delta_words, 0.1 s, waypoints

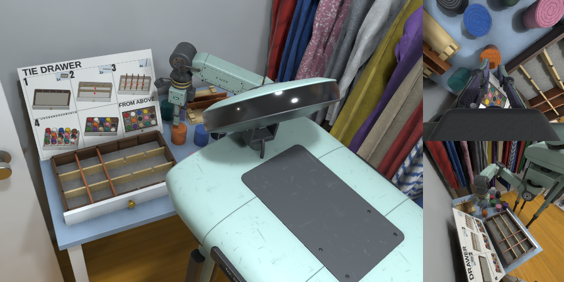R -1 941 1007, 0 100 0, -27 0 -96, 17. Base. Camera 1056, 9 72 69, 99 -12 0

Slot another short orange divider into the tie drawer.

R right 68 away 77 ccw 18 close 1 B500500500
